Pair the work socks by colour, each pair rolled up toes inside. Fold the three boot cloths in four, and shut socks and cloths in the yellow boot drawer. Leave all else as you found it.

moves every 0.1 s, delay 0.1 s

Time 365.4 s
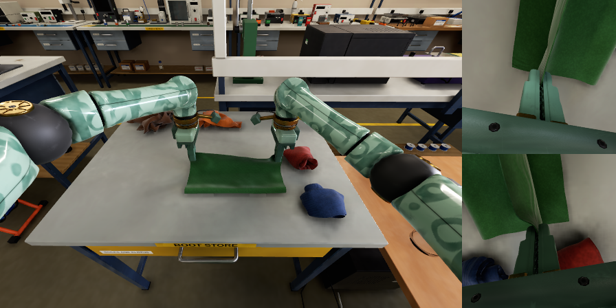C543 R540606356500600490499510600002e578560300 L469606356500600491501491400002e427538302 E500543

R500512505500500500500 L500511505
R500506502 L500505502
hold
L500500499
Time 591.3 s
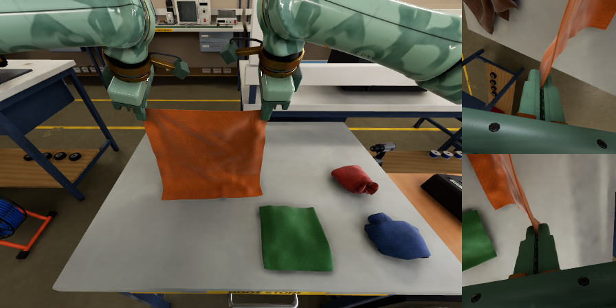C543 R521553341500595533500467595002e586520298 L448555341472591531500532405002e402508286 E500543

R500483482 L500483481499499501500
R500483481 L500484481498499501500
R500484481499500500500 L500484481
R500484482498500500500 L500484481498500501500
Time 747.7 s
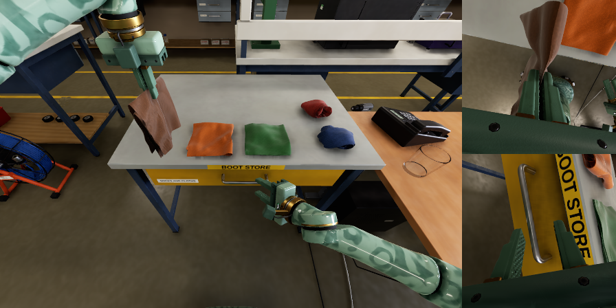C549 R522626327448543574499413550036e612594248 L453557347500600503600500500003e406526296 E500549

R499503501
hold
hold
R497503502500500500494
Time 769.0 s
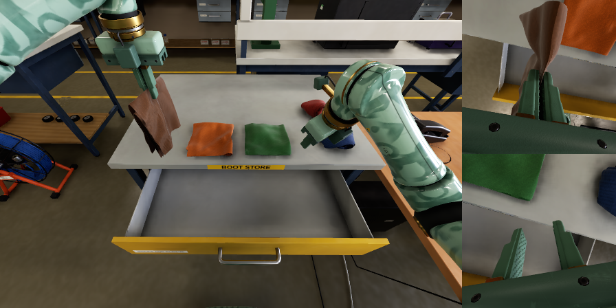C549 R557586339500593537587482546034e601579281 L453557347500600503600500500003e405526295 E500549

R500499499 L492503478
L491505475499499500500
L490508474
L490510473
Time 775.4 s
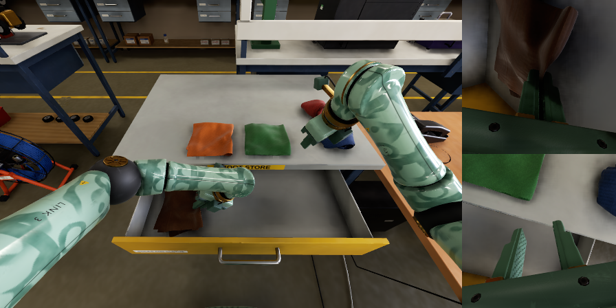C549 R557586339500593537587482546034e601579281 L471643315433574499574567501003e445572297 E500549

hold
hold
L495496500500500498500e490501500
L489493500500500496500
L483490499500500494500
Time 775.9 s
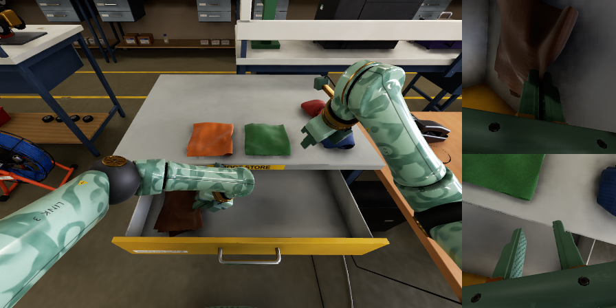C549 R557586339500593537587482547034e601579281 L470642315435576500576565501003e440571297 E500549

L481486499499500492500
L480484500499500491500
L480484500500500491500
L480484500500500491500
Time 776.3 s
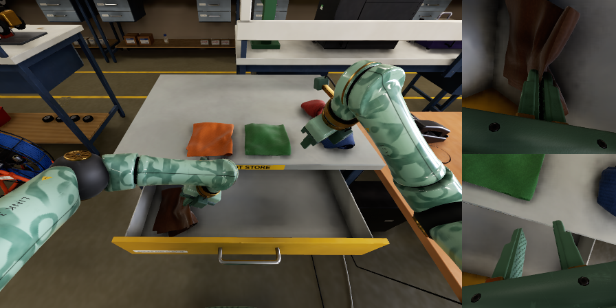C549 R557586339500593537587482547034e601579281 L462637315445584500584555500003e423567297 E500549

L480483500500499491500
L480483499500499491500e463495488
L481483499499500491500
L481483500499500490500
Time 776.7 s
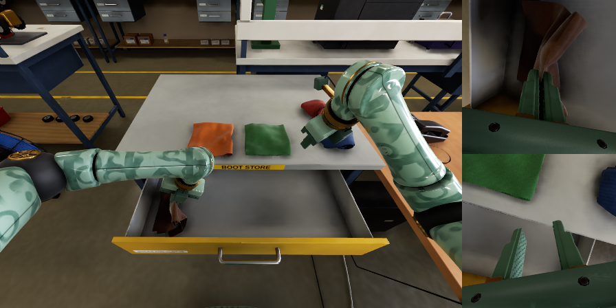C549 R557586339500593537587482547034e601579281 L453629315458591500591542501003e407564291 E500549

L483482500500500490500
L484480499500500489500
L486479499500500488500
L488478500500500488500
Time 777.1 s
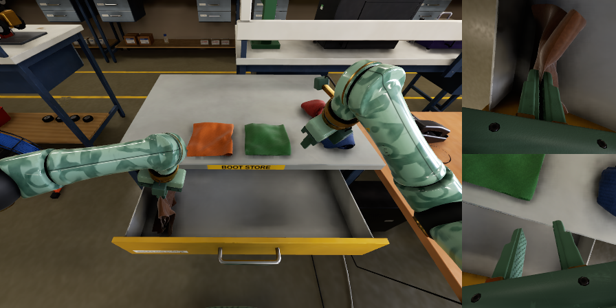C549 R557586339500593537587482547034e601579281 L447622315471596500596529501003e397562286 E500549

L489477500500500488500
L489476499500500489500
L490475499499500490500
L490475500499500492500
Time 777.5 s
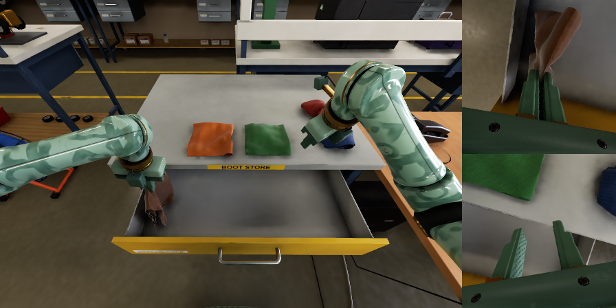C549 R557586339500593537587482547034e601579281 L441611315490600500600510501003e384556276 E500549

L490476500500500494500
L492481499500500496500
L495486499500500497500
L498493499
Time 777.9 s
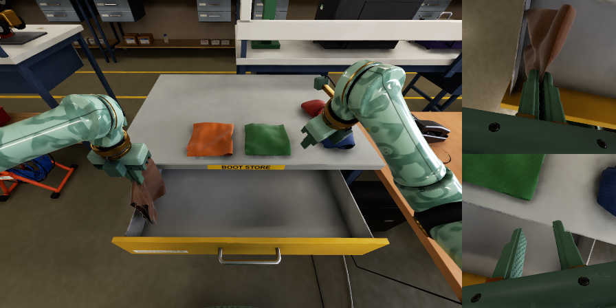C549 R557586339500593537587482547034e601579281 L438602315498600500600502500003e380552273 E500549

L499498500
hold
hold
hold
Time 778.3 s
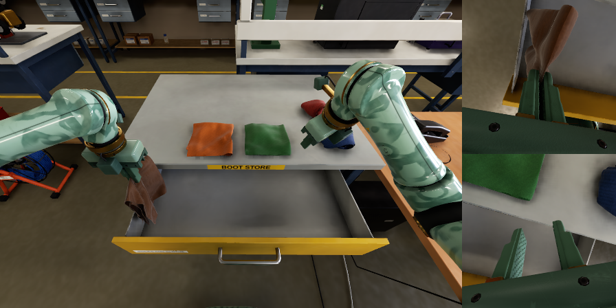C549 R557586339500593537587482546034e601579281 L437601315500600500600500500003e379552272 E500549

hold
hold
hold
hold
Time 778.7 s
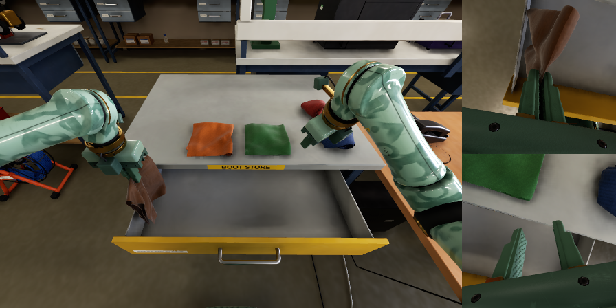C549 R557586339500593537587482546034e601579281 L437601315500600500600500500003e379552272 E500549

hold
hold
hold
hold
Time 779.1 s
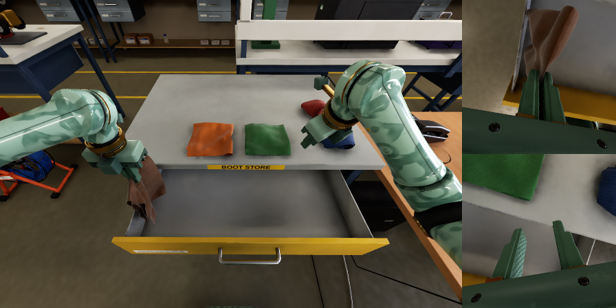C549 R557586339500593537587482546034e601579281 L437601315500600500600500500003e379552272 E500549

hold
hold
hold
hold
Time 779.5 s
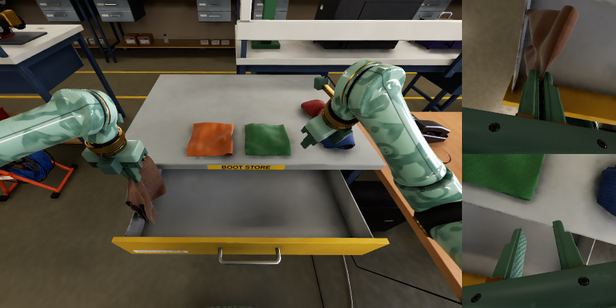C549 R557586339500593537587482546034e601579281 L437601315500600500600500500003e379552272 E500549

hold
hold
hold
hold
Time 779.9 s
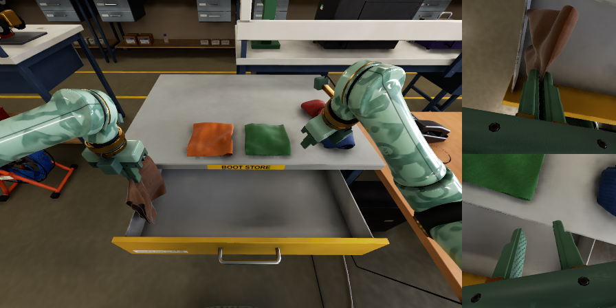C549 R557586339500593537587482546034e601579281 L437601315500600500600500500003e379552272 E500549

R506498500 L507498499
R512497502499502501500e509494497 L516496499e509503511
R517496503499503502500e514490496 L525495500
R520496504499504502500e517488495 L530495500
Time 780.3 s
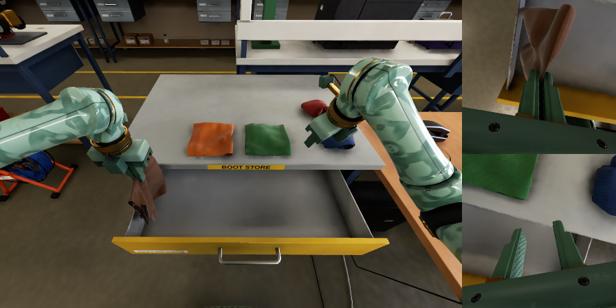C549 R562585340499593536588483545034e605576280 L443600315499600500600501500003e383552276 E500549

R521495504499504501500e517488495 L532495500500499499500
R521495504499504501500e516487495 L533495499
R519495504500504502500e515488494 L533495499
R518495504500504502500 L533496500
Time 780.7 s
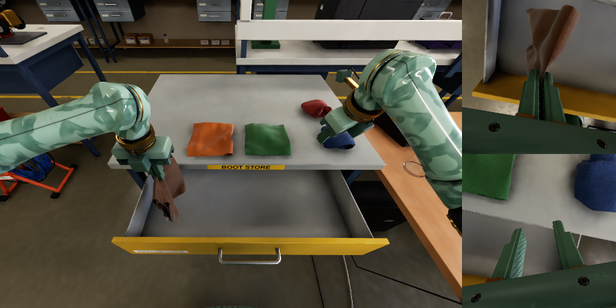C549 R570584342500594535591485540034e610572278 L456598315500600500600500501003e390552283 E500549

R516496504499504501500 L533497500
R514497504499504501500 L533498500
R513498504499504502500 L533498499
R511498503500504502500 L533498499
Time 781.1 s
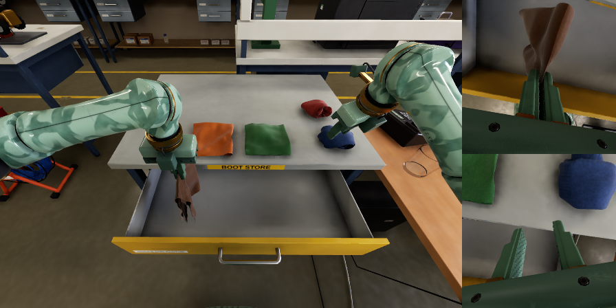C549 R577582344499594534593489534034e614569276 L472597315500600500600500501003e403550294 E500549

R510498503500504501500 L533499500e528502513
R509498503499503501500 L532500500e529503512
R509498503499503501500 L532500500e529501511
R509498503500503501500 L533500500e530500510
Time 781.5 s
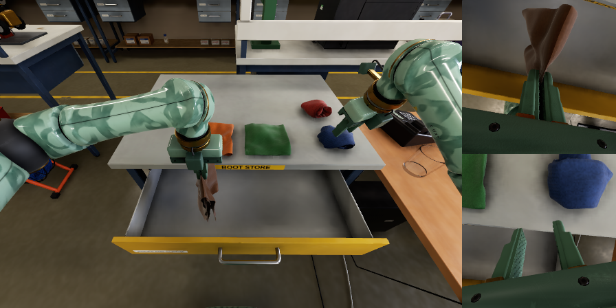C549 R581582346499594533595491529034e615568276 L486597315500600499600500501003e416550300 E500549

R508498503500503501500 L533499499e530500508
R508499502499503501500 L533500499e531501507
R507498502499503501500 L533501499
R507498503500503501500 L533501499
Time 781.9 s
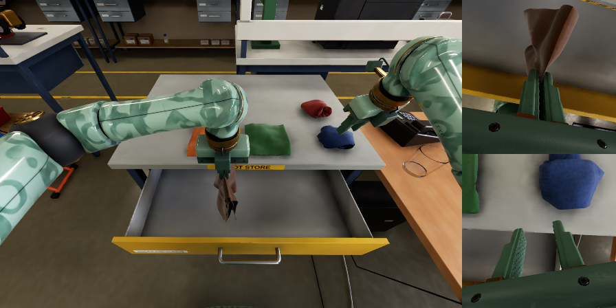C549 R585581347499595532597493525034e616567276 L500597316500600500600500501003e430550303 E500549

R505498503500503501500 L533501500500500499500
R504499502500504501500 L532501500
R503499502499504500500 L532502500e532504499
R503499502499503500500 L531503500e531505498
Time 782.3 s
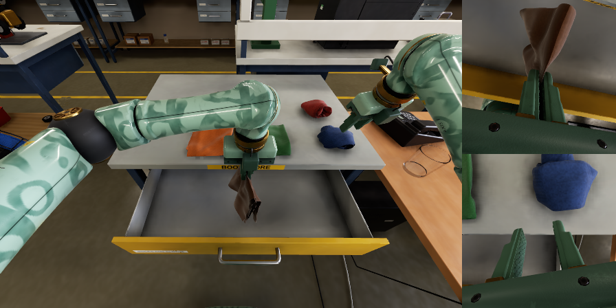C549 R587581349500595531598494520034e616567277 L515598316500600499600500501003e444550304 E500549

R501499501500502501500 L525502499e525503498
R500500500 L517501499
R500499500 L508500500
hold
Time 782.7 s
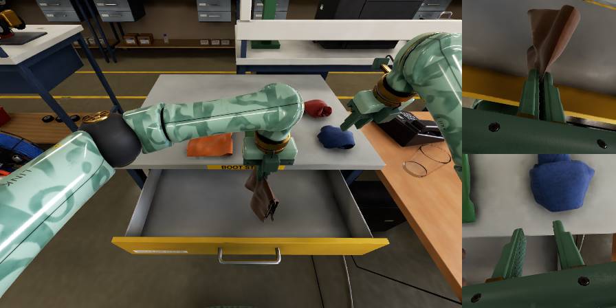C549 R587581349499595531598495518034e615566277 L523599316500600499600500501003e452551303 E500549

L500500500
hold
hold
hold
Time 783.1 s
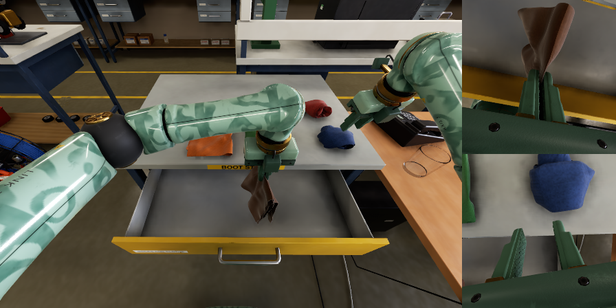C549 R587581349500595531598495518034e615566277 L523599316500600499600500501003e452551303 E500549

hold
hold
hold
hold
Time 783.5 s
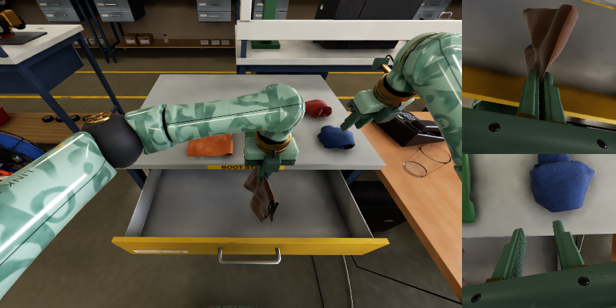C549 R587581349500595531598495518034e615566277 L523599316500600499600500501003e452551303 E500549

hold
hold
hold
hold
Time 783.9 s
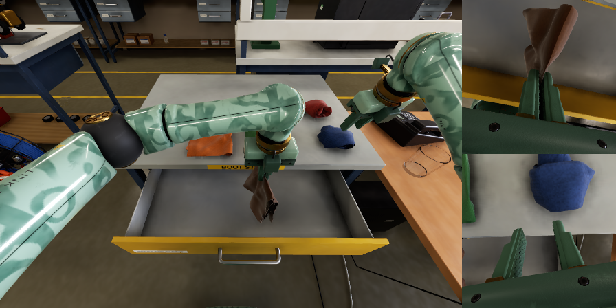C549 R587581349500595531598495518034e615566277 L523599316500600500600500501003e452551303 E500549

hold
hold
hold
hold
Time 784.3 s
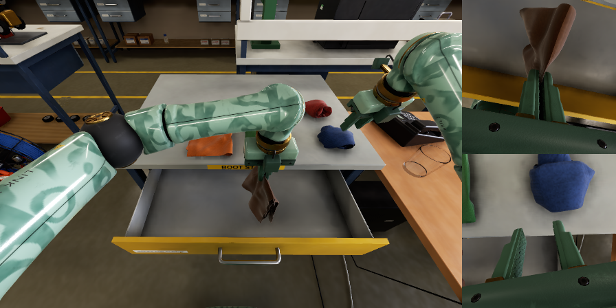C549 R587581349500595531598495518034e615566277 L523599316500600499600500501003e452551303 E500549

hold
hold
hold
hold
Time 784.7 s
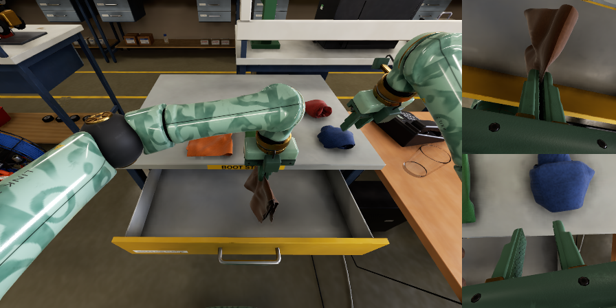C549 R587581349500595531598495518034e615566277 L523599316500600499600500501003e452551303 E500549

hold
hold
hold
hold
